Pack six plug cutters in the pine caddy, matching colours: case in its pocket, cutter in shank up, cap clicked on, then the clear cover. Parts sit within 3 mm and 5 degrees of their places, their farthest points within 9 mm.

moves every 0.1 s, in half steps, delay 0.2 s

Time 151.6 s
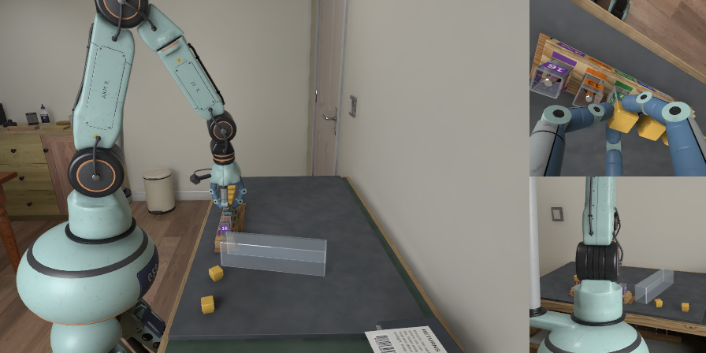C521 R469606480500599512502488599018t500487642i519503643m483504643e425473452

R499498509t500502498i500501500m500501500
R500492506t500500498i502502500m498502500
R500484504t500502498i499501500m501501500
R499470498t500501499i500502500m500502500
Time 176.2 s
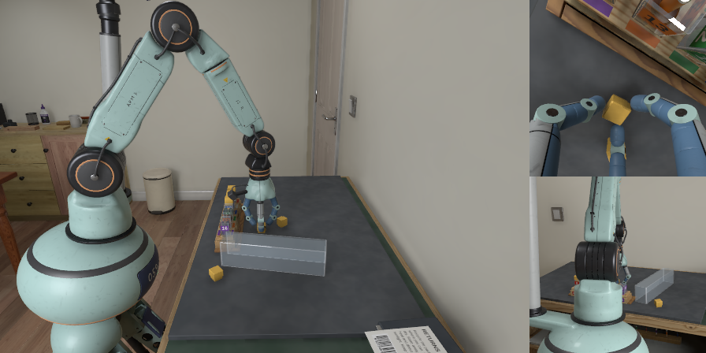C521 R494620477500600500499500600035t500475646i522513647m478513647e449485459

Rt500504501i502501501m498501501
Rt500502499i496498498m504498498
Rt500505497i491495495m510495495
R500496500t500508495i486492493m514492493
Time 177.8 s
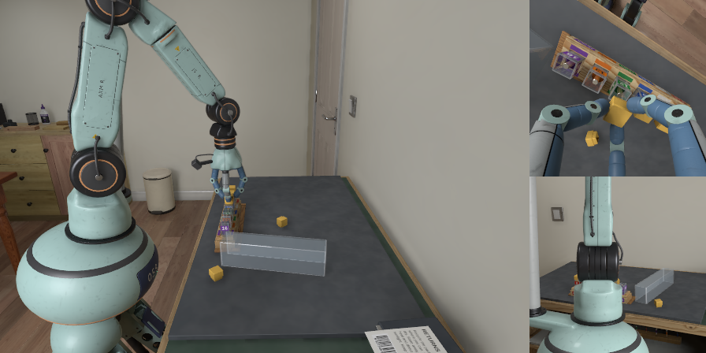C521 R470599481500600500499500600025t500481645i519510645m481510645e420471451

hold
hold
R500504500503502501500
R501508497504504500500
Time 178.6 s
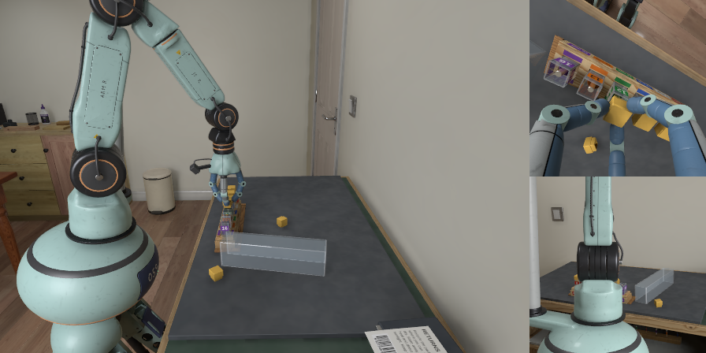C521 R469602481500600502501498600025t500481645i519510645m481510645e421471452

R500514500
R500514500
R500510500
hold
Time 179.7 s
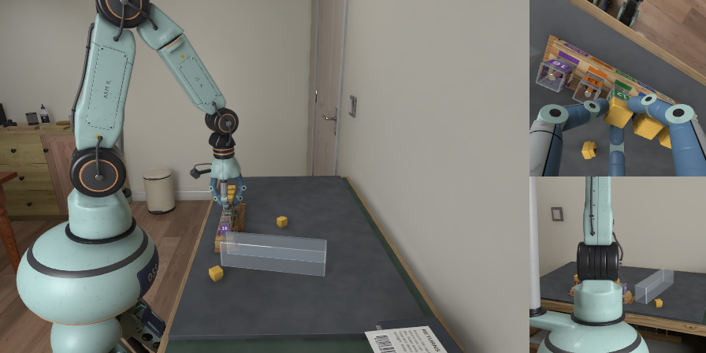C521 R469605481500600502501498600028t500480645i520510646m480510646e424472453

Rt500497500i502502500m498502500
R500496500t500496501
R500480500i502502501m498502501
R500464500503504501500t500497501
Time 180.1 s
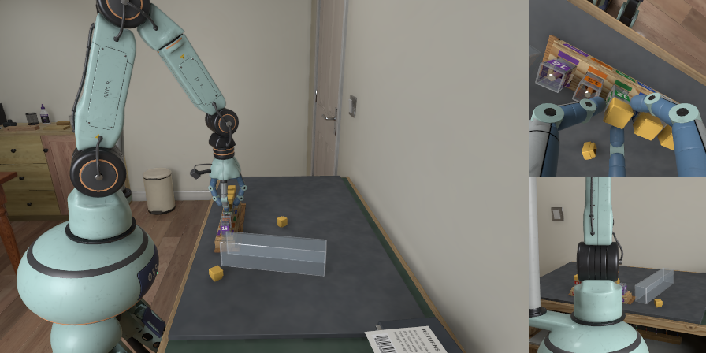C521 R469605481500600502501498600036t500475645i523513646m477512646e424472453

R502462499507518506500
R506470500509530512500t500499501
R515480501509532513500
R522486500509532513500
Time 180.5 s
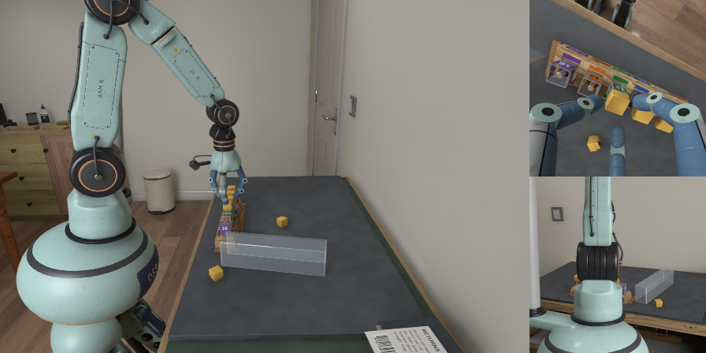C521 R469598481497600505510495599041t500472646i525514647m476514647e419471451

R525494499509534513500
R526498501508534514500
R529500502508532516500
R529500502508532516500
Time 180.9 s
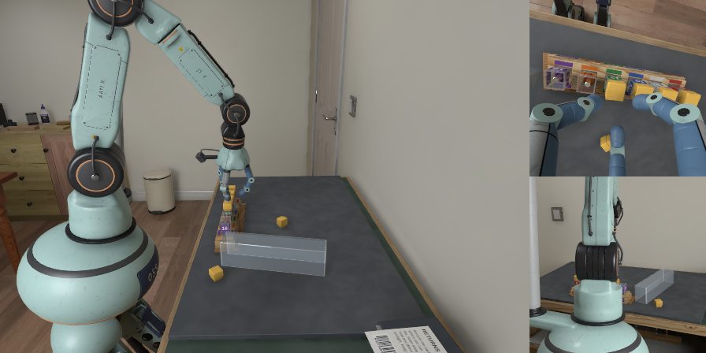C521 R473595481489598514535491593041t500472647i525514647m476514647e422472450

R526502501506532515500
R525502499506532515500
R526502501505532518500
R528502500505532519500
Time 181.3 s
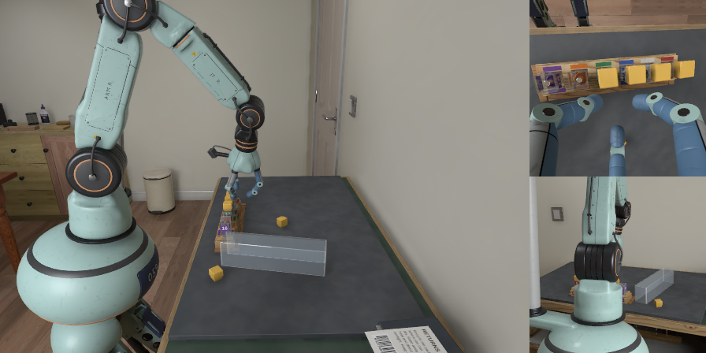C521 R479596482482596522558492581041t500472647i525514647m476514647e429474451

R526502501505530519500
R526504501503530520500
R526504501503530520500
R527504503502530521500
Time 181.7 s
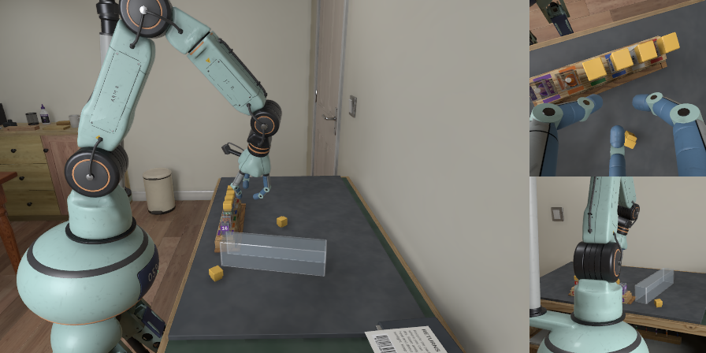C521 R485596482474592531576499565041t500472647i525514647m476514647e438478451

R528504500502530521500
R528506500502528523500
R526506501500528523500
R526506501500528523500
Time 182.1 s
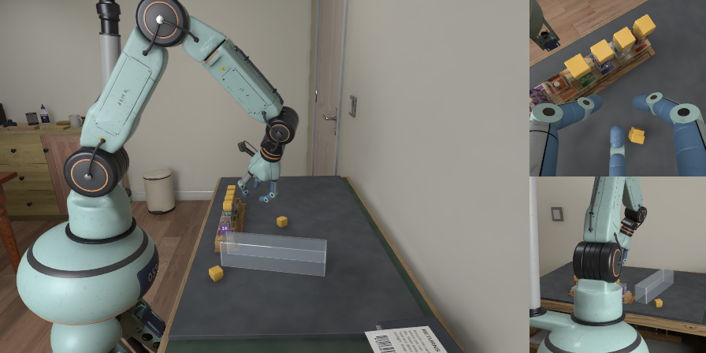C521 R491597483468586539588512546041t500472647i525514647m476514647e446482451

R524508501500526523500
R526508501499526524500
R526508501499526524500
R524510501499526526500
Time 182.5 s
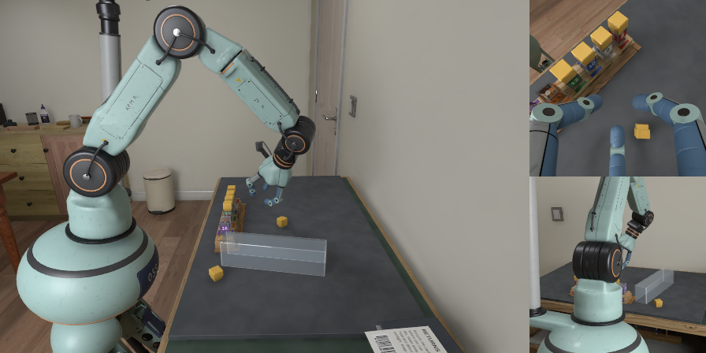C521 R496598483461580546592529527041t500472647i525514647m476514647e455488449

R524512501497526527500
R524512501497526527500
R524512501497524527500
R524514501496522529500
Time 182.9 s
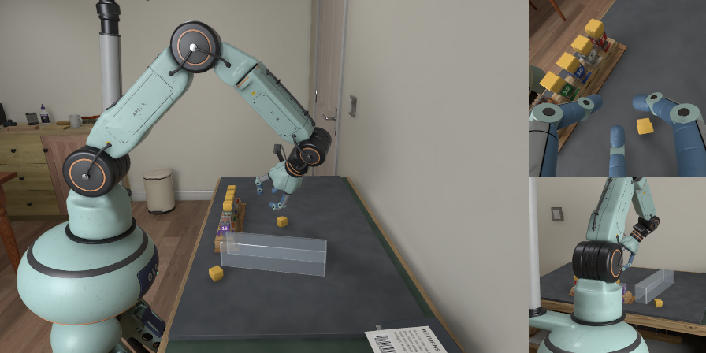C521 R501600483456572553588547509041t500472647i525514647m476514647e463496448

R522518500496522529500
R522518500496522529500
R520518501494522530500
R517522500494520530500
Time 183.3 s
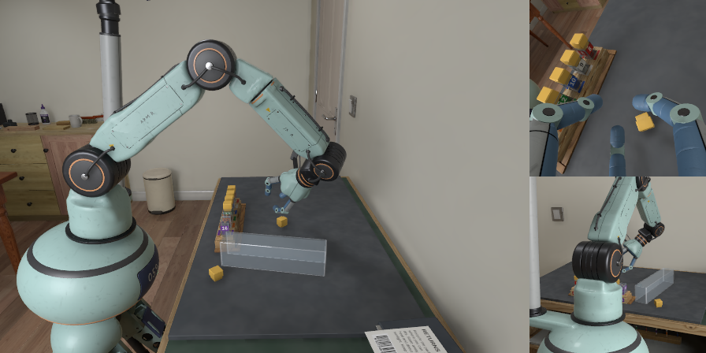C521 R506603484450564559575566493041t500472647i525514647m476514647e471504447

R515524501494520530500
R513524501494518530500
R509524501493518531500
R506526500493516531500
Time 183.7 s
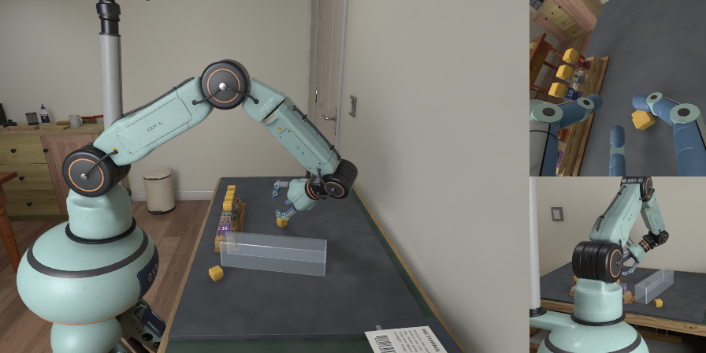C521 R510607484445554564556581479041t500472647i525514647m476514647e478514445

R506526500493516531500
R504524500494514528500
R500514500496508517500
hold
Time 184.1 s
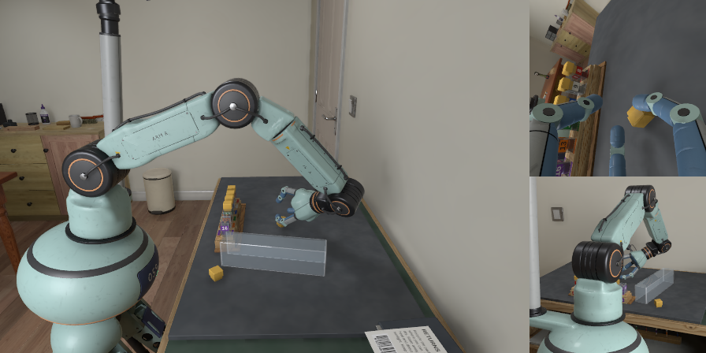C521 R511612484442544568532589469041t500472647i525514647m476514647e483525444

hold
R500500500
R500502500
R502510499502502499500
R502522499
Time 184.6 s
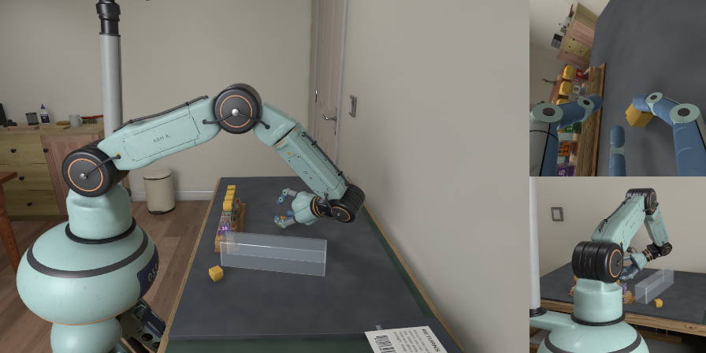C521 R511613484441543569527591467041t500472647i525514647m476514647e484527443

R503530501500502500500
R501530502t500506500i495497500m506497500
R498522501t500513500i490494500m511494500
R500512500t500513500i489494500m511494500
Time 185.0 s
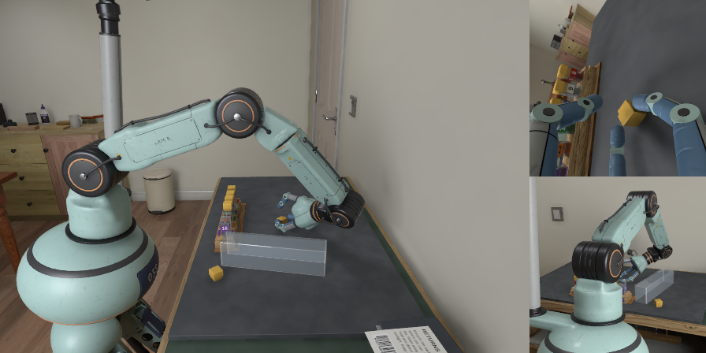C521 R512618484442542570527591468041t500472647i524514647m476514647e486531443

Rt500501499i498499499m502499499
Rt500500498i494498496m506498496
Rt500503496i489496493m511496493
Rt500507496i487494493m514494493
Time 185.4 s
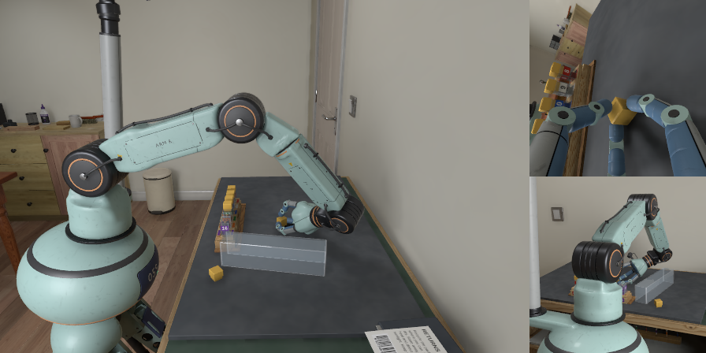C521 R512621484442542570527591468024t500483647i520509648m481509648e486533443

Rm513495494
hold
hold
Ri487497495
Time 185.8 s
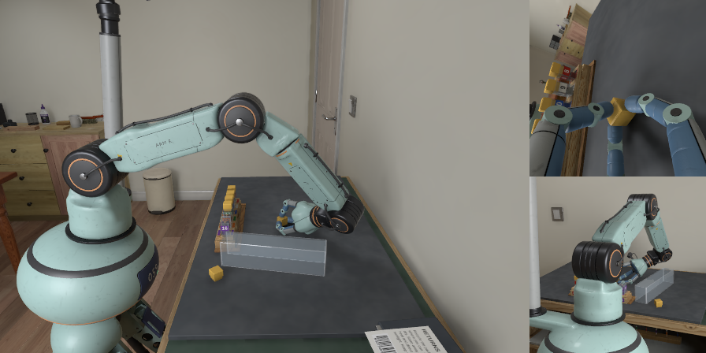C521 R512621484442542570527591468020t500486643i519507645m482507645e486533443

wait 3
R500498500
R500486500499500498500
R500474500495500493500m513497494
R498476501486498486500
R498484501477498479500i487498495
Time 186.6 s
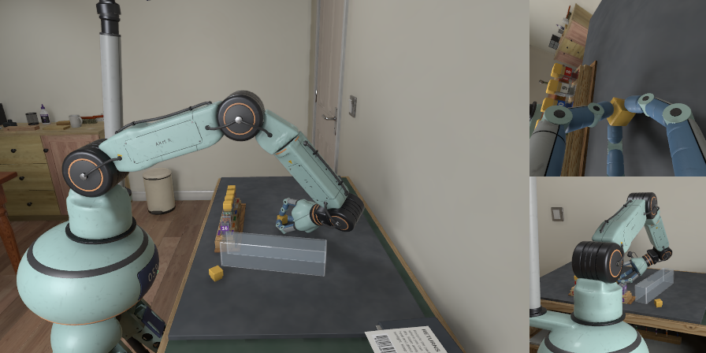C521 R512619484443543570528590467020t500486643i519507645m482507645e486531443

R499488503472500477500
R497490503472500477500
R495490504471500475500
R496490506469500475500m513498495
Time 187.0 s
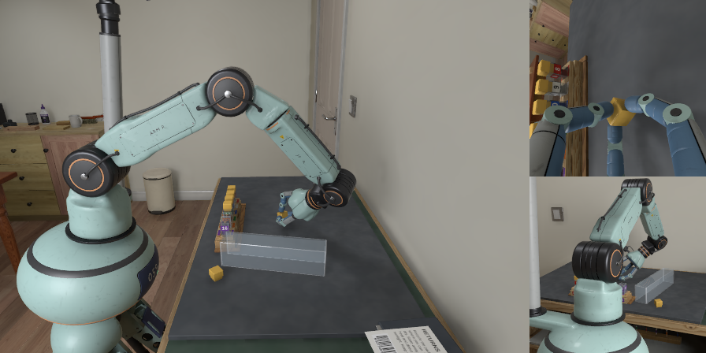C521 R512616484451563560541578453020t500486643i519507645m482506645e480518446

R494492507470500477500
R495494508472500477500
R493496509471500475500
R492496507471500475500
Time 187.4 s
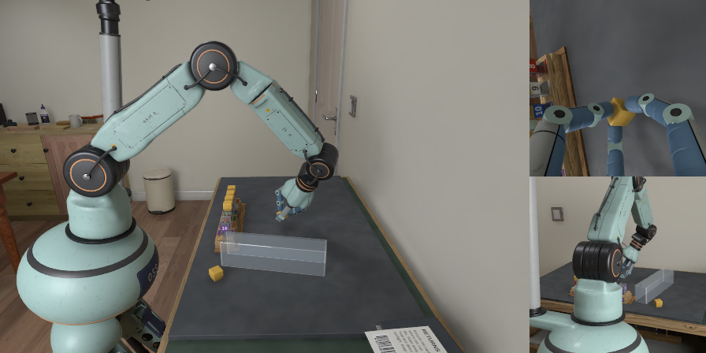C521 R511615485464582544553557437020t500486643i519507645m482507645e471505451

R493496509472500477500
R493498509472500477500
R492502507470500477500
R492502507470500477500
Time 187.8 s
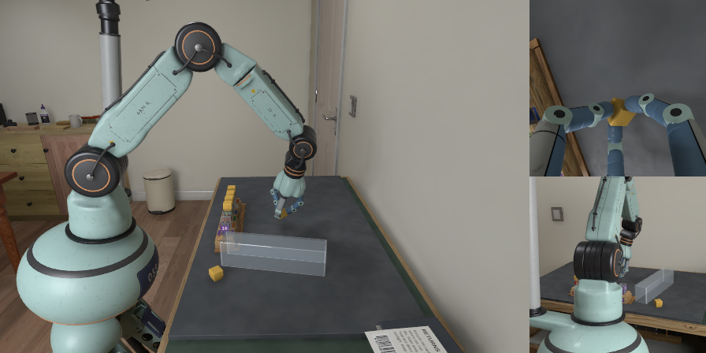C521 R510615486480595525561532428020t500486643i519507645m482507645e462495456

R495502508471500475500
R495504508471500475500
R494506507472500477500
R494508507472500477500t500502499
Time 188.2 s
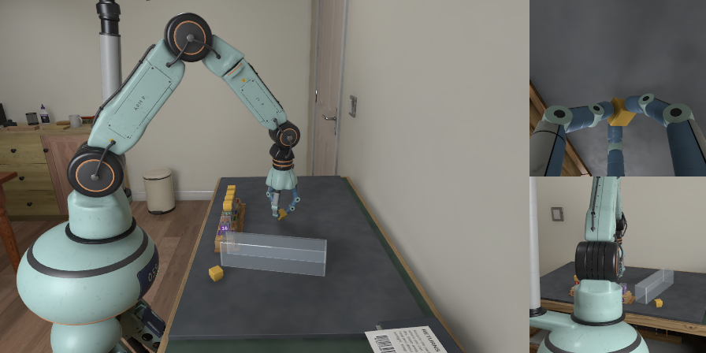C521 R509615487498600503565504424020t500486643i519507645m482507645e455490462

R495508504471502475500
R497508503471502475500m514498494
R499510503472500478500
R499510503476500481500
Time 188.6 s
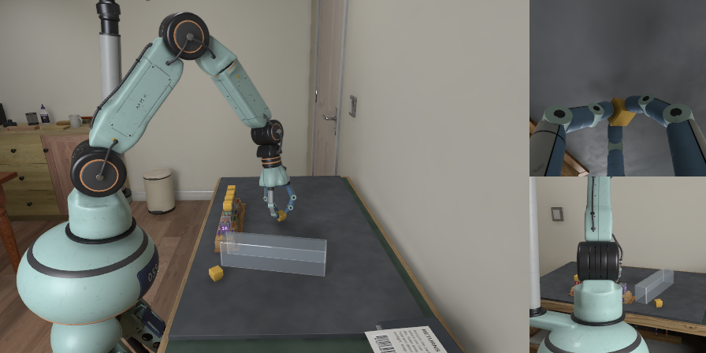C521 R508617488516597481563476426020t500486643i519507645m482507645e451489469

R501506502487500488500
hold
hold
R500508496495500493500
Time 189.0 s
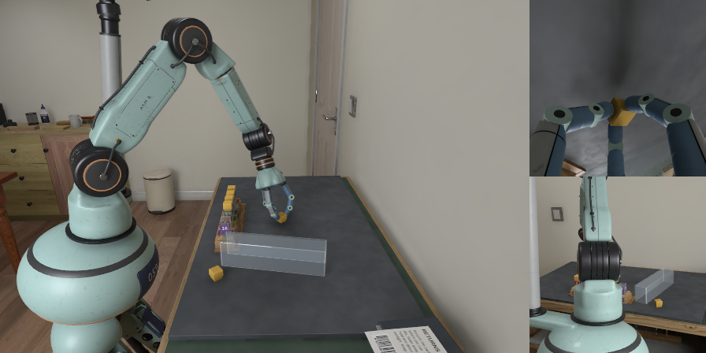C521 R508618488526591469559459431020t500486643i519507645m482507645e451491475

R500514496494500490500
R500514500497500493500i486498494
R500512500499500496500
R500510500
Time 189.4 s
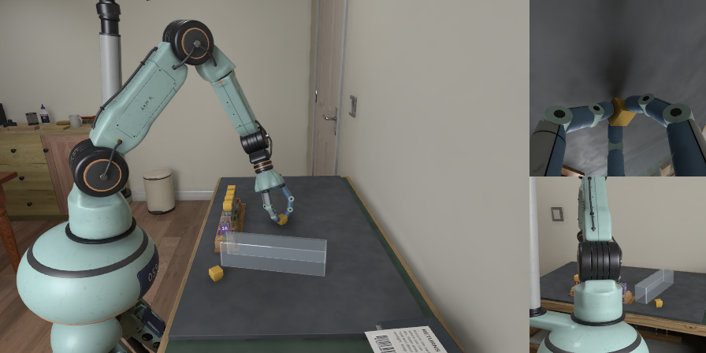C521 R509620487530589466557455432020t500486643i519507645m482507645e452492476

R500506500
R500504500t500501500
hold
hold
R500502500i490498496m510498496
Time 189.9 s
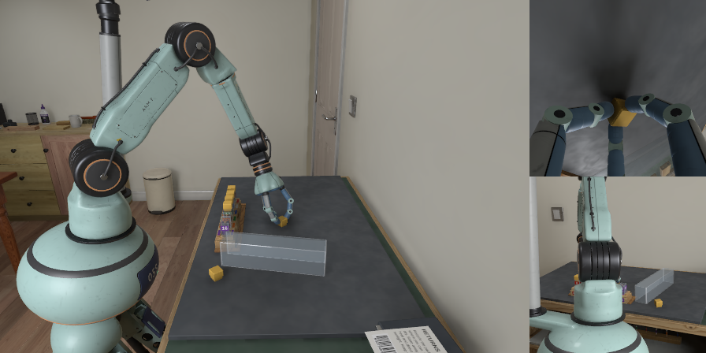C521 R509622487531589466557454432020t500486643i519507645m482507645e453493477

R500500500i496499499m504499499
R502498499t500499500i501500500m499500500
R502496499t500497500i502502500m497502500
R500494500t500494500i504503500m496503500
R500490500t500491502i505505501m495505501
R500474500t500491503i503504501m497504501
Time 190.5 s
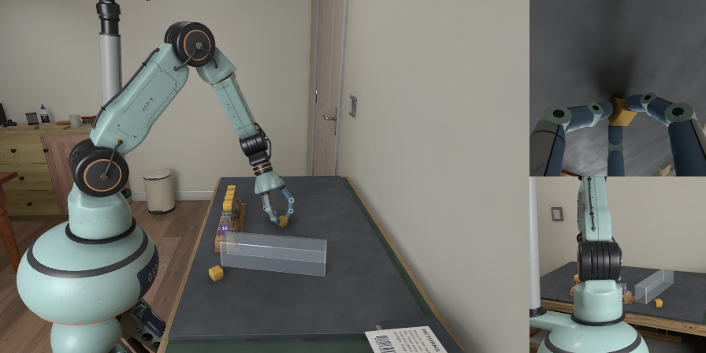C521 R509621487531589466557454432025t500484643i521508645m480508645e453493477

R497454497501500502500t500493502i501503501m498503501
R488440481503500503500t500495501i500502500m499502500
R478440459507502506500
R464448439509502507500m499501500
